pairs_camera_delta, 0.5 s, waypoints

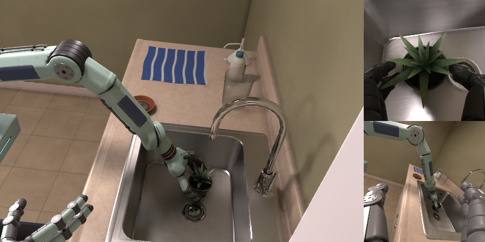R -299 195 777, 26 -56 78, 93 -7 -36, 152, tips 0 -92 177, 15 90 178, -15 90 178. L 60 235 1288, 57 67 47, -14 65 -75, 109, tips 0 64 177, 15 -72 178, -15 -62 178. Camera 1055, 8 -75 -66

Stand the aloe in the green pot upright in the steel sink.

R: position x=+0 y=+0 z=+0 | L: position x=-13 y=-13 z=-8 rotation rx=+0.0 ry=+0.0 rz=+0.0 grip=+6 thumb thumb_x=+0 thumb_y=+4 thumb_z=+0 index index_x=+0 index_y=+2 index_z=+0 middle middle_x=+0 middle_y=-5 middle_z=+0
